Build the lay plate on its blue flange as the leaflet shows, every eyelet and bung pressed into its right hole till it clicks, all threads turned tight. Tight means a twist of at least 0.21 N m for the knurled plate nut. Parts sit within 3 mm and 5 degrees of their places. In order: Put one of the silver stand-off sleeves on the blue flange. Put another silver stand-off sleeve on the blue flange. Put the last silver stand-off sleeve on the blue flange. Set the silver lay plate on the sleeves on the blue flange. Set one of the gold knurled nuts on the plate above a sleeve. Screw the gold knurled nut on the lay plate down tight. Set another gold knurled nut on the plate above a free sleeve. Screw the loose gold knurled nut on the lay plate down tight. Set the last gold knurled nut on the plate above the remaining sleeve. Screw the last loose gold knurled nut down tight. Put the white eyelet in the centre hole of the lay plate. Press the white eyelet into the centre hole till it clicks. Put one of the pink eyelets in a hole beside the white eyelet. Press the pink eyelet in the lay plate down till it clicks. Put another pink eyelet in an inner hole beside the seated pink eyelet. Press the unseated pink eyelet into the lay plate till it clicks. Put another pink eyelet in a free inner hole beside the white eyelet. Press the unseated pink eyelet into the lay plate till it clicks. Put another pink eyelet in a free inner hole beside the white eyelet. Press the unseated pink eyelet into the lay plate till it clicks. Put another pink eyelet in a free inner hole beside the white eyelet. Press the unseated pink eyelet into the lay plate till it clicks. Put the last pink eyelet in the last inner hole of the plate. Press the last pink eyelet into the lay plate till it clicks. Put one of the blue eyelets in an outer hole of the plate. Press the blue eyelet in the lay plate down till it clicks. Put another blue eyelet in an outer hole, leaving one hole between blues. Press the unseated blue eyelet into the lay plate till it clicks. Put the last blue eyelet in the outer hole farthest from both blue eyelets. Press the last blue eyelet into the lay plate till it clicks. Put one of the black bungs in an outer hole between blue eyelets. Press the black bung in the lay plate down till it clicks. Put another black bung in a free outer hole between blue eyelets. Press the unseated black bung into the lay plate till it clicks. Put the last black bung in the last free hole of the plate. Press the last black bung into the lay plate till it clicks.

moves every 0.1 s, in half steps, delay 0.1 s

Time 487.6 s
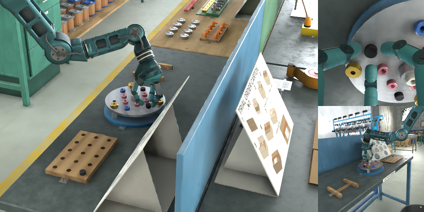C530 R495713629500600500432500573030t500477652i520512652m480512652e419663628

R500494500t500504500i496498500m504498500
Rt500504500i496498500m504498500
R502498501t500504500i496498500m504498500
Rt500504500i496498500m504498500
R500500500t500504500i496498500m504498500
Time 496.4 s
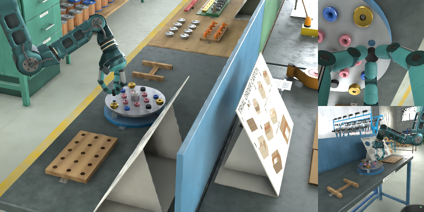C530 R464709640500600500423500564014t500486652i513508652m486508652e393673625

R500524500
R500522500
R500518500
hold
hold
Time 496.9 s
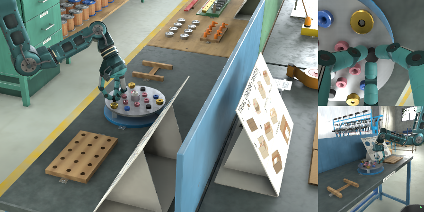C530 R464715640500600500423500564014t500486652i513508652m486508652e392673625

hold
Rt500519489i477487484m525485482
R498504499t500528482i467481473m534480471
R498510499t500528481i466481472m535479470
R497514497
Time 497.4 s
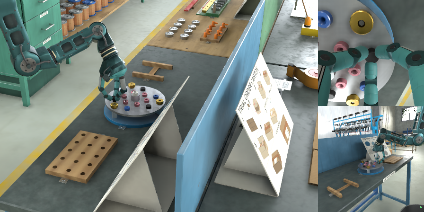C530 R464716640501600500423500564013t500487651i513508651m486508651e391673625

R496518499t500527482i466481472m534480471
R496522499
R496520499
R496516499
R498510499
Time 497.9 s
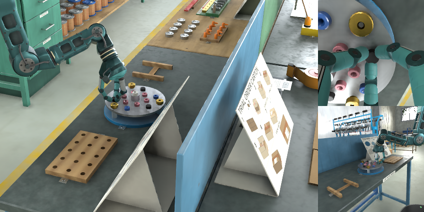C530 R464717640502600501423501564013t500487651i513508651m486508651e391673624

R500502500
R500502500
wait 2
R500502500t500515492i481489488m519489488
R500500500t500501500i499500500m501500500
Rt500499500i501500500m499500500
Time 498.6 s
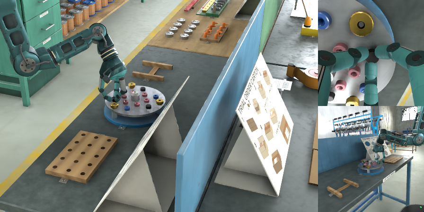C530 R464717640501600500423500564013t500487651i513508651m486508651e391673625

R500500500t500499500i501501500m499500500
Rt500498499i501501499m499500499
R500500500t500498499i502501499m499501499
Rt500492500i505503500m495503500
R500498500t500492501i506503501m494504501
Ri504502501m496502501
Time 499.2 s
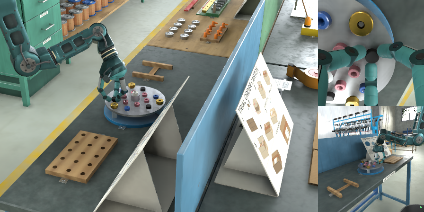C530 R464717640500600500423500564021t500482651i517510651m483510651e391673625

R500496500m498501501
R500488500
R500482500
hold
R500496500
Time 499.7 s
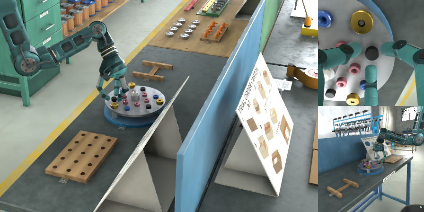C530 R464714640501600500423500564032t500476652i521512652m479512652e392673625

hold
hold
R500496500t500504500i497498500m504498500
R499492502
R499492502m504498500
R500494500t500504500i497498500m504498500
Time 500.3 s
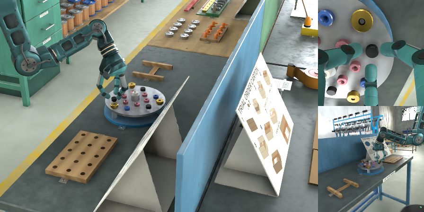C530 R464713640500600500423500564027t500479652i519511652m481511652e392673625

R500496500t500504500i497498500m504498500
Ri497498500m504498500
Rt500504500i496498500m504498500
R500502500t500504500m504498500
Ri496498500m504498500
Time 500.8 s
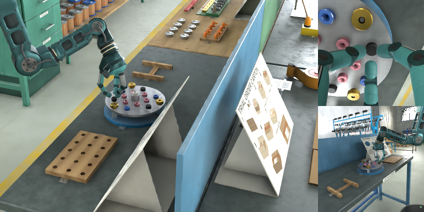C530 R464712641500600500423500564017t500484652i515509652m486508652e392673625

R500504500t500504500i496498500m504498500
R500506500t500504500i496498500m504498500
R500510500i496498500m504497500
R497516500t500504500i496498500m504497500
R494524498t500504500i496498500m504498500
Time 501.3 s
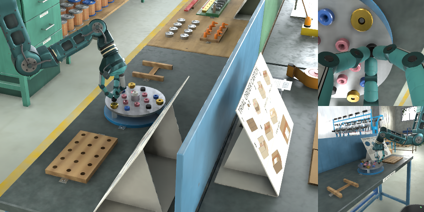C530 R464713641500600500423500564005t500490652i510506652m491505652e392673625

R490532496t500504500i496498500m503498500
R490538494t500505500i497498501
R493536496t500501499i499500500m500500501
Rt500506497i494497497m506496497
Rt500511493i488493492m512493492
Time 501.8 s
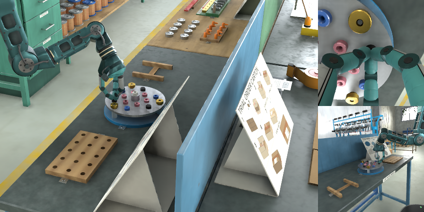C530 R463715641503600501423501564000t500491654i507504652m494504652e391673624

Rt500514492i484491490m516491490
R493528496i485491490m515491490
R497512497t500504496i495497496m505497496
R503494500t500484500i513508501m487508501
R503472500t500472501i526515502m474515502
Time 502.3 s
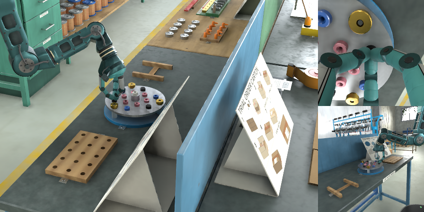C530 R463715641502600501423501564000t500492652i506503651m494503651e391673624

R502446501t500472501i526515502m474515502
R498420499t500482500m481511501
R498400496
R503390487
R507400477
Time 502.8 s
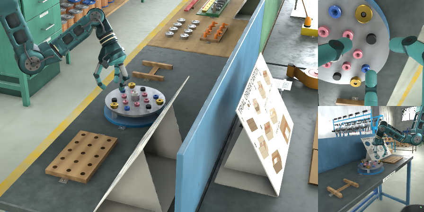C530 R463700640501600500423501564058t500462652i532519652m468518652e396672627

R512436462
R511476454
R505498467499500502500
R501500487
hold
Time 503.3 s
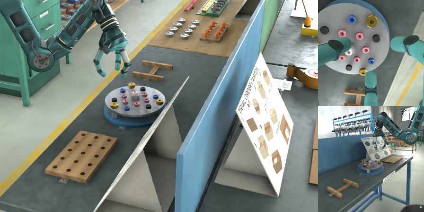C530 R466686632500600500423500564060t500462652i533519652m467519652e403670627

hold
hold
hold
hold
hold
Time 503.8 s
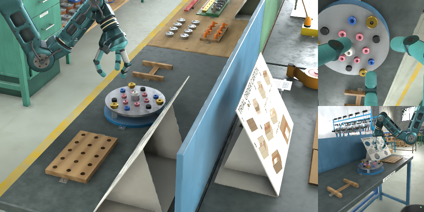C530 R466686632500600500423500564060t500462652i533519652m467519652e403670627

hold
hold
hold
hold
hold
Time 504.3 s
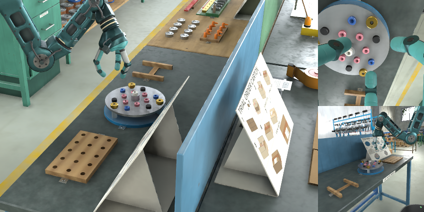C530 R465686632500600500423500564060t500462652i533519652m467519652e403670627

hold
hold
hold
hold
hold
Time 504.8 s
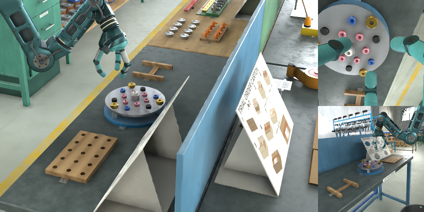C530 R465686632500600500423500564060t500462652i533519652m467519652e403670627

done
